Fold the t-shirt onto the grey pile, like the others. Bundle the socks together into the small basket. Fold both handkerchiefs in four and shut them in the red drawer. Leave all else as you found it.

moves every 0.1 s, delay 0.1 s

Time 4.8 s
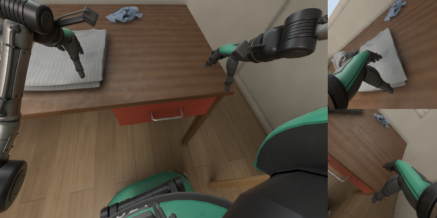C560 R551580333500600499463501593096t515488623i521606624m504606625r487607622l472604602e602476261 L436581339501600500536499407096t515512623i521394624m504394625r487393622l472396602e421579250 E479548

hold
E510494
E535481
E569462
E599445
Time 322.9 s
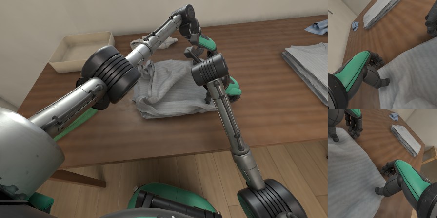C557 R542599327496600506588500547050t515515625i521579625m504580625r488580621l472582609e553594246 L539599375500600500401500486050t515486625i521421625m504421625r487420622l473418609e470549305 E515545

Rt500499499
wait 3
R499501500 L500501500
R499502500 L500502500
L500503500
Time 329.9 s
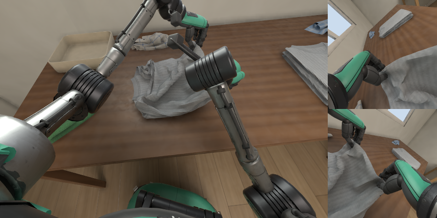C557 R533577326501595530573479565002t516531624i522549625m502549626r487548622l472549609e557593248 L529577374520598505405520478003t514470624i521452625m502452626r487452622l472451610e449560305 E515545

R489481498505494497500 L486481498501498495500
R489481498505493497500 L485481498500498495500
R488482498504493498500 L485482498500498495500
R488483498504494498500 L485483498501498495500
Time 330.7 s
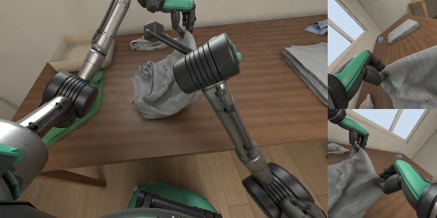C557 R524562325501591542559466573002t517532624i522549625m502549626r487548622l472549609e556590253 L518562373532594510410534474003t514470624i521452625m502452626r487452622l472451610e439563303 E515545

hold
L500500499
hold
hold
hold
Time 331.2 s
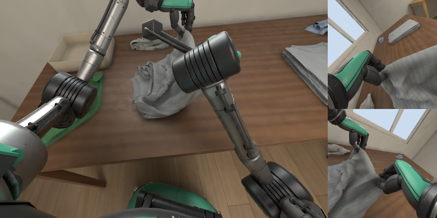C557 R523562325500591542559466573002t517532624i522549625m502549626r487548622l472549609e556589253 L518562373533594510410534474003t514470624i521452625m502452626r487452622l472451610e438563303 E515545

R500500499500500499500
hold
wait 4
R500497500 L500497500
R500492500e501492500 L500492500e500491499
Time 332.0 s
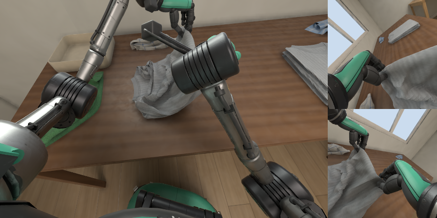C557 R524562324501591542559466573002t517532624i522549625m502549626r487548622l472549609e556589253 L518562373533594510410534474003t514470624i521452625m502452626r487452622l472451610e438563303 E515545

R500487499e502485497 L500486499500500499500e501485497
R500482498501500500500e502480494 L500480499e502479495
R500479498e501478494 L500479498e503476495
R500475499e499475496 L500475499e504473495
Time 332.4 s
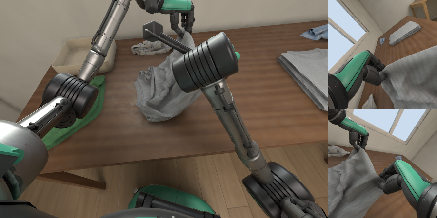C555 R524562326501591542559465573002t517532624i522549625m502549626r487548622l472549609e557589255 L519562375534594510410535474003t514470624i521452625m502452626r487452622l472451610e439562304 E515545

R500474500e499474497 L500473499e504472496
R500477500e500475496 L500476500e504474495
R500479500e501477495 L499479500501500500500e503475495
R500480499e501477494 L499481500e503476495
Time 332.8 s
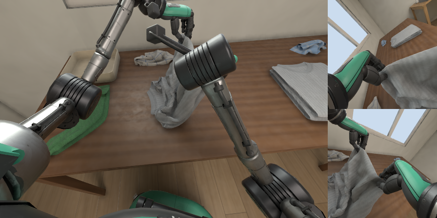C553 R525562331501591542559465573002t517532624i522549625m502549626r487548622l472549609e558589258 L520561379534594510410535474003t514470624i521452625m502452626r487452622l472451610e442561307 E515545

R500479499e500477495 L500479500e503475495
R500479500e500477496 L500478500e503474496
R500480500e500478495 L500480500e503475496
R500480500e500477495 L500480500e503475496
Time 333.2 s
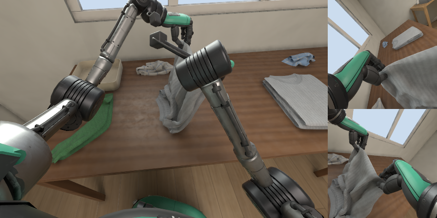C551 R526563335501591542559465573002t517532624i522549625m502549626r487548622l472549609e559589260 L521563383534594510410535475003t514470624i521452625m502452626r487452622l472451610e445561309 E515545

R500480500e501477495 L500480500e503475496
R500479499e501477496 L500479499e503475496
R500479499e500477496 L500479499e504475497
R500479500e500477497 L500479500e504475497
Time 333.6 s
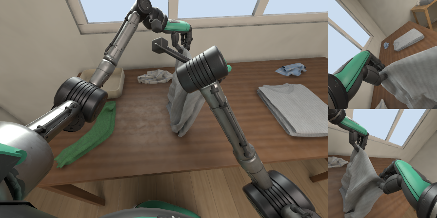C549 R527565338501591542559465573002t517532624i522549625m502549626r487548622l472549609e560589261 L522565386534594510410535475003t514470624i521452625m502452626r487452622l472451610e447560311 E515545

R500479500e500477497 L500480500e503475497
R500480500e500478497 L500481500e503475497
R500479500e500477497 L500480500e503475497
R500479500e500477497 L500479500e503475497
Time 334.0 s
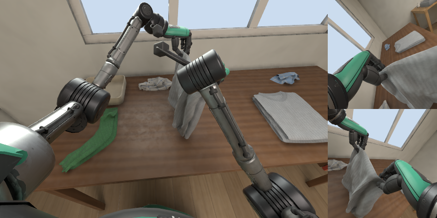C548 R528566340501591542559465573002t517532624i522549625m502549626r487548622l472549609e560590262 L523566389534594510410535475003t514470624i521452625m502452626r487452622l472451610e449560312 E515545

R500478500e500476498 L500478500499499500500e504475498
R500480499e501478498 L500480500e503476498
R500481500e500479498 L500481500500500500500e503478498
R500483500e500480497 L500483499e503480498
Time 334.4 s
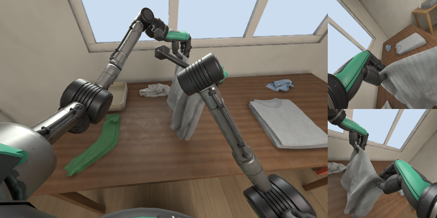C547 R529567342501591542559465573002t517532624i522549625m502549626r487548622l472549609e561590263 L524567391533594509410535474003t514470624i521452625m502452626r487452622l472451610e451559313 E515545

R500486500e501482495 L500487499e503482497
R500492499e501488496 L500492500e503488498
hold
hold
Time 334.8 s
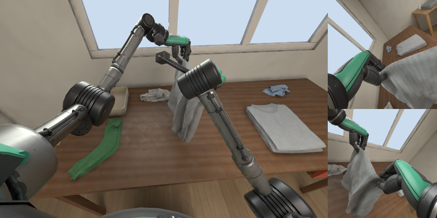C546 R529570344501591542559465573002t517532624i522549625m502549626r487548622l472549609e562591262 L524570392534594510410535474003t514470624i521452625m502452626r487452622l472451610e452560313 E515545

hold
hold
R500498500
hold
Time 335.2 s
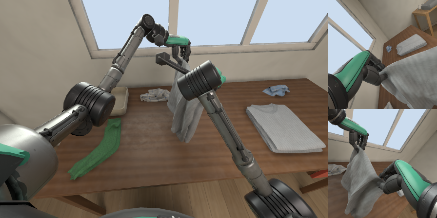C546 R529570344501591542559465573002t517532624i522549625m502549626r487548622l472549609e562591262 L524570392533594510410535474003t514470624i521452625m502452626r487452622l472451610e452560313 E515545

hold
hold
hold
hold
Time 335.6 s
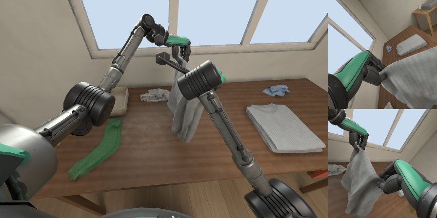C546 R529570344501591542559465573002t517532624i522549625m502549626r487548622l472549609e562591262 L524570392533594510410535474003t514470624i521452625m502452626r487452622l472451610e452560313 E515545

hold
R504498501500499499500 L499498500500498500500
R509497502500497498500 L497497501500496499500
R514496505501495497500 L495496502501493497500
R517495507502494496500 L494495502502491496500
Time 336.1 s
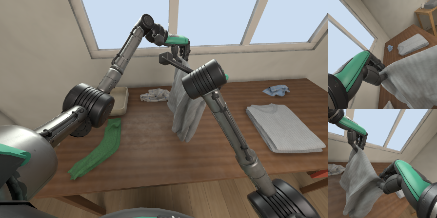C546 R532569345502591542556464574002t517532624i522549625m502549626r487548622l472549609e563591262 L523569392534593511411536471003t514470624i521452625m502452626r487452622l472451610e452561312 E515545

R518495508502493496500 L494496501502490496500
R518495509502493496500e524495498 L494496501502490496500
R518496509502493495500e525494498 L495495501502490496500
R518496510502494495500e521495497 L496495500501490496500
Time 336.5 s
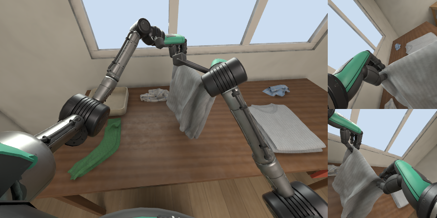C546 R539567349503589545546459578002t517532624i522549625m502549626r487548622l472549609e572590261 L520568393537591519419542459003t513470624i521452625m502452626r487452622l472451610e448568310 E515545

R517495510503494496500 L496496499502490497500
R516495511503493496500 L495496498503491497500
R516496511503493496500 L496496497503491497500
R516496512503494496500 L496496496502490496500
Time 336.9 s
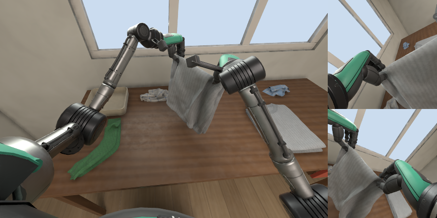C546 R547566354505587548535453581002t517532624i522549625m502549626r487548622l472549609e579588259 L519566393538588528428547450003t513470624i521452625m502452626r487452622l472451610e444573306 E515545

R516495513503494496500 L497496496502490496500
R516495513504494496500 L498496497503490497500
R516496513504494497500 L498496497503490497500
R514497514503494497500 L500496496503490497500
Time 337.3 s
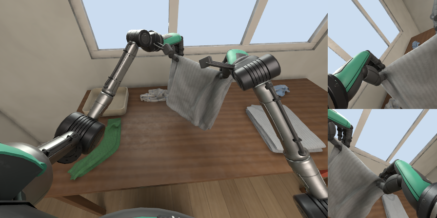C546 R553564360505585553525447581002t518532624i522549625m502549626r487548622l472549609e585586258 L517564392538585537439553441003t513470624i521452625m502452626r487452622l472451610e443578303 E515545

R513495514504494496500 L500496495503491497500
R513496514504494496500 L501496494503491498500
R513496515504494497500 L501496494503490498500
R513495516504494497500 L502497494504490498500
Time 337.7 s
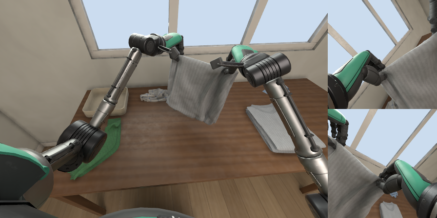C546 R559563366505582558515442580002t518532624i522549625m502548626r488548622l472549609e590584257 L517563391535582546450558436003t513470623i521452625m502452626r487452622l472451610e444583299 E515545

R512495516504494497500 L502497493504490498500
R511496515504495497500 L502496493503490498500e505508492
R509497513504496498500 L501497494502492498500e500504496
R506498509503496499500 L501497496502495498500e498502498
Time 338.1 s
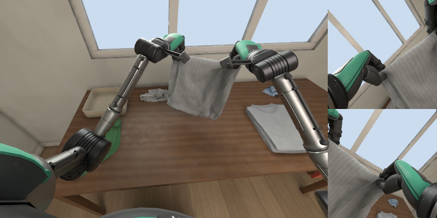C546 R564561374503578562506438578002t518532624i522550625m502548626r488548622l472549609e593581257 L518561388531578555462563432003t513470623i521452625m502452626r487452622l472451610e447587295 E515545

R502498504 L500498498502497499500e499501499
hold
R500499500 L500500499
hold
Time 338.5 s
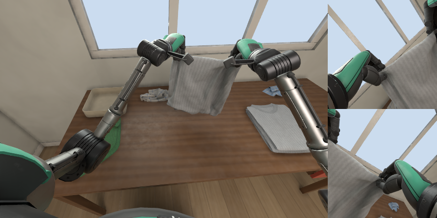C546 R565561375502577564503436577002t518532624i522550625m502548626r488548622l472549609e594580258 L518561388530577557465564432003t513470623i521452625m502451626r487452622l472451610e446588294 E515545

hold
hold
hold
B500499500
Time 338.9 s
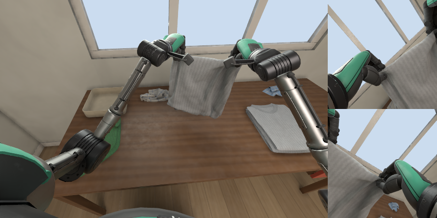C546 R565561375502577564504436577002t518532624i522550625m502548626r488548622l472549609e594580258 L518561388529577557465564432003t513470623i521452625m502451626r487452622l472451610e446588294 E515545

B500495501
B501490503
B501486504
R503500499 B501481504
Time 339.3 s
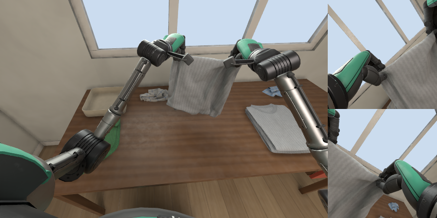C546 R565561375502577564503436577002t518532624i522550625m502548626r488548622l472549609e594580258 L518561388530577557465564432003t513470623i521452625m502451626r487452622l472451610e446588294 E515545

B502476506
B503472507
B503469508
B502464509
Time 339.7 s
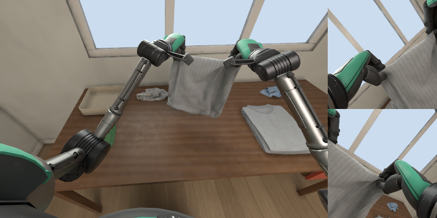C546 R565561375502577564504436577002t518532624i522550625m502548626r488548622l472549609e593580258 L518561388530577557465564432003t512470623i521452625m502451626r487452622l472451610e445588295 E515545

B503460510
B504457511
B504454512
B504450512
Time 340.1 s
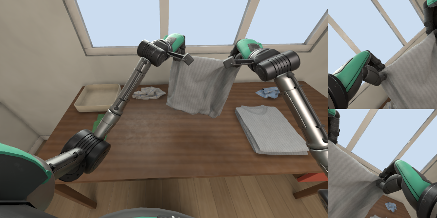C546 R565561375502577564504436577002t518532624i522550625m502548626r488548622l472549609e592580258 L518561388530577557465564432003t512470623i521452625m502451626r487452622l472451610e444588295 E515545

B504447513
B504444514
B505442514
B505440515
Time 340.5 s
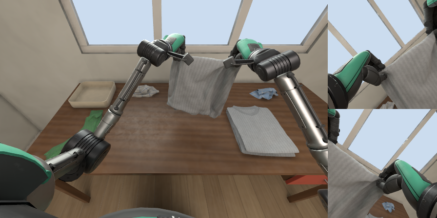C546 R565561375502577564503436577002t518532624i522550625m502548626r488548622l472549609e591580258 L518561388530577557465564432003t512470623i521452625m502451626r487452622l472451610e444588295 E515545

B505439516
B506437516
B506436516
B505436516
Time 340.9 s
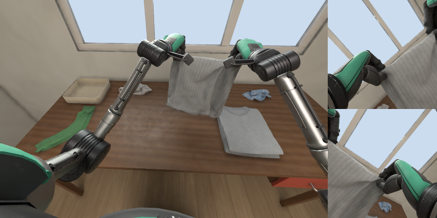C546 R565561375502577564503436577002t519532624i522550625m502548626r488548622l472549609e591580258 L518561388530577557465564432003t512470623i521452625m502451626r487452622l472451610e443588295 E515545

B505435516
B506435516
B506435516
B505436516
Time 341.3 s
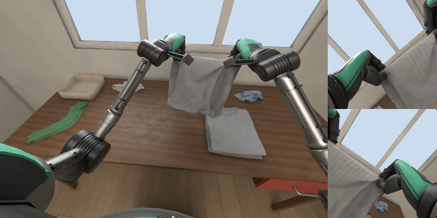C546 R565561375502577564504436577002t519532624i522550625m502548626r488548622l472549609e591580258 L518561388529577557465564432003t512470623i521452625m502451626r487452622l472451610e443588296 E515545

B505437516
B505438515
R499499500500500499500 B505440515
B505442515
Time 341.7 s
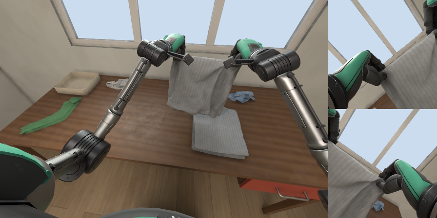C546 R565561375502577564503436577002t519532624i522550625m502548626r488548622l472549609e591580258 L518561388529577557465564432003t512470623i521452625m502451626r487452622l472451610e443588295 E515545

B505444514
B505446513
B504450513
B504453512
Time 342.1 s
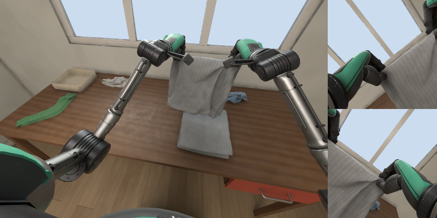C546 R565561376502577564503436577002t519532624i522550625m502548626r488548622l472549609e591580258 L518561388529577557465564432003t512470623i521452625m502451626r487452622l472451610e443588295 E515545

R498499499 B504456511
B503459510
B502463509
B503467508
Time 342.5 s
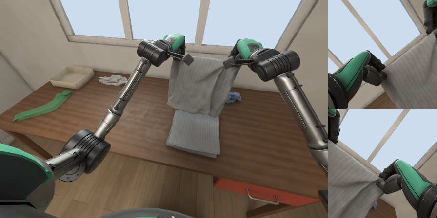C546 R565561375502577564503436577002t519532624i522550625m502548626r488548622l472549609e592580258 L518561388529577557465564432003t512470623i521452625m502451626r487452622l472451610e444588295 E515545

B503471507
B502475506
B501480505
B501485504
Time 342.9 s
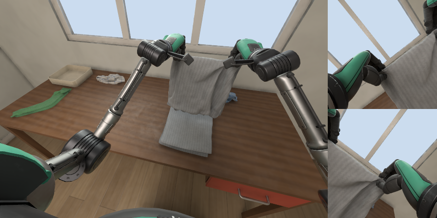C546 R565561375502577564503436577002t519532624i522550625m502548626r488548622l472549609e592580258 L518561388529577557465564432003t512470623i521452625m502451626r487452622l472451610e445588294 E515545

B501489503
B500494502
hold
hold
